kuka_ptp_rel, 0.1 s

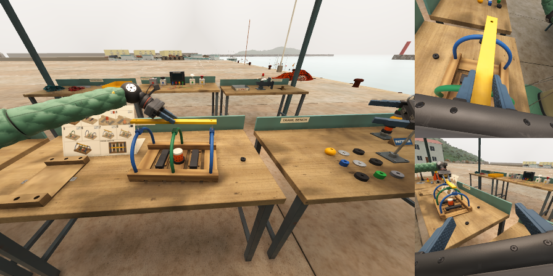R joints -7 61 47 106 -50 70 -59, 584 -656 355, 63 77 -7, 76 -60 26, 110. L joints 95 51 -86 102 -45 60 -54, 770 108 266, -8 -80 -59, -100 10 0, 31. Torso joints 531. Base. Head -4 31. Camera 149 -9 533, 85 -6 -52, -7 -100 0

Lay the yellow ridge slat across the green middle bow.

L: PTP_REL {A1 0.29, A2 -0.23, A3 -0.40, A4 0.21, A5 -0.68, A6 0.02, A7 0.59}
L: GRIP(0.2)
